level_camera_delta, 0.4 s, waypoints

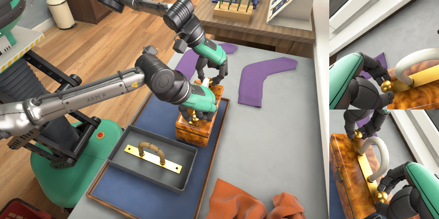R 68 422 319, 0 100 0, 95 0 32, 18, tips 14 31 124, 24 62 124, 6 65 125, -10 40 63, -21 39 56. L 128 423 462, 0 100 1, -98 0 19, 17, tips 16 -31 123, 23 -63 125, 5 -63 124, -10 -40 63, -21 -39 56. Camera 1270, -2 78 63, 100 3 0

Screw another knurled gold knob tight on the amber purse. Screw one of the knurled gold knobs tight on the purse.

R500500501500591500484t503519494i499491498m499490496r500500496l500501497 L500499500500598500485t500482494i498510497m500508498r500500495l500499496
